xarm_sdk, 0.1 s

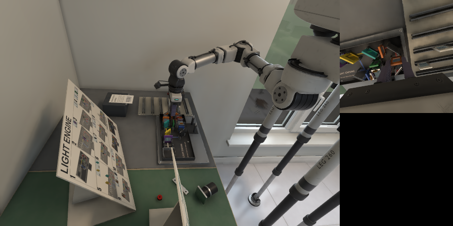R 615 -219 869, 0 0 -100, 0 -100 0, 29. Base. Camera 751 476 1389, -14 -79 -60, -99 10 10
arm.set_servo_cartesian([614.6, -218.5, 869.1, 180.0, -0.1, -0.2])
arm.set_gripper_position(223)
base.move(0.0, 0.0, 0.0)

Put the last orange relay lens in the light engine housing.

arm.set_servo_cartesian([614.3, -218.9, 858.0, 179.9, -0.1, -0.2])
arm.set_gripper_position(0)
base.move(0.1, 0.0, 0.0)
